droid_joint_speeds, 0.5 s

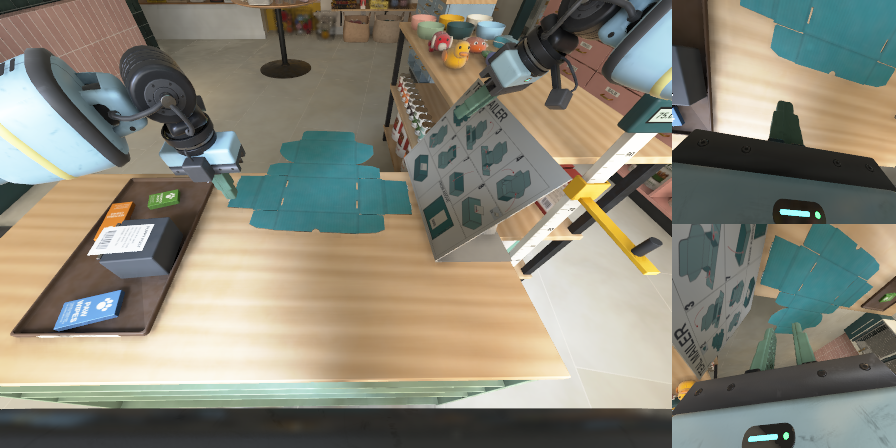R joints 131 39 -96 62 -68 68 -12, 704 -267 292, 35 40 -85, -57 81 14, 24. L joints 118 43 -83 98 -94 89 -125, 558 207 202, 13 -7 -99, -1 -100 7, 0. Torso joints 391. Base. Head 0 50. Camera 197 0 540, 64 0 -77, 0 -100 0

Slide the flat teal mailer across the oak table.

[-0.23, -0.33, -0.13, 0.15, -0.33, -0.27, -0.37, 0.78, -0.18, -0.24, -0.11, -0.44, -0.20, -0.42, -0.16, 1.00, -0.003, 0.000, 0.000, 0.000, 0.00, 0.00]
